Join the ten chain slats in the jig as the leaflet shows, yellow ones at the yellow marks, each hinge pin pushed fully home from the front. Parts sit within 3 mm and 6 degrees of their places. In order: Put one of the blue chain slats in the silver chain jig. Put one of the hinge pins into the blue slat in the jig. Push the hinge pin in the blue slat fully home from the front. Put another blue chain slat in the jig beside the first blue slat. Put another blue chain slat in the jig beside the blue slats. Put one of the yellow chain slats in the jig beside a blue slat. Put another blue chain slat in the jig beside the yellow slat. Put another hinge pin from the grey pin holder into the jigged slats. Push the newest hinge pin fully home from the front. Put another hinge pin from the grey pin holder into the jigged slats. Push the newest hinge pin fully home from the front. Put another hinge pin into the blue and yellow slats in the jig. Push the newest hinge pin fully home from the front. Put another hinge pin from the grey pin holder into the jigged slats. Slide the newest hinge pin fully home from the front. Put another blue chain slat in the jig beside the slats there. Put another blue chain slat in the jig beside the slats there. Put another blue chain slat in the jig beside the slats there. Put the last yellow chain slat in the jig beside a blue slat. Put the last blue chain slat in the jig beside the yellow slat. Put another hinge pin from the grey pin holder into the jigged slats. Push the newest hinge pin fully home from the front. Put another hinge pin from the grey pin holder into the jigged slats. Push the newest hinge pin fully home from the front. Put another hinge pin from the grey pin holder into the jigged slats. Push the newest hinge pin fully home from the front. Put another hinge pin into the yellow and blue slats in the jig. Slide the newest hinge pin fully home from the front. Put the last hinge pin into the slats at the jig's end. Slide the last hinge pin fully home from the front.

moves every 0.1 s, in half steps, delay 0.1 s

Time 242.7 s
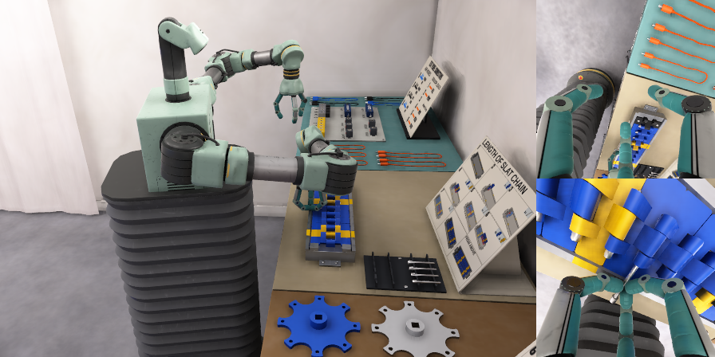C527 R525693568500600500488500401003t500488632i506505633m493505632e534627499 L515650669500600500577500564072t500544646i538478647m462478646e449604690

R508498498
R510498496
R512498497
R514498496
R514498496
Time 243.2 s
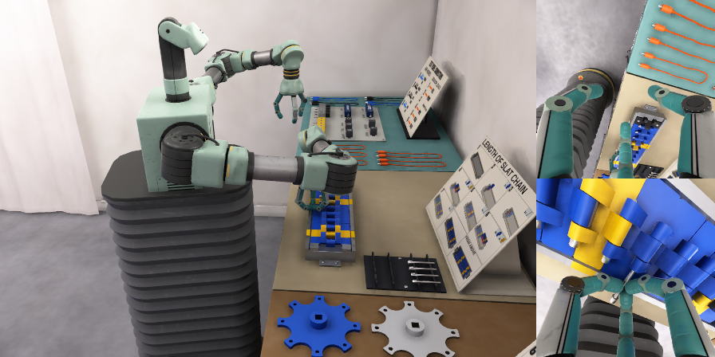C527 R527693568500600500488500401003t500488632i506505633m493505632e534627498 L515650669500600500577500564072t500544646i538478647m462478646e449604690

R513498494
R513498494
R511498495
hold
hold
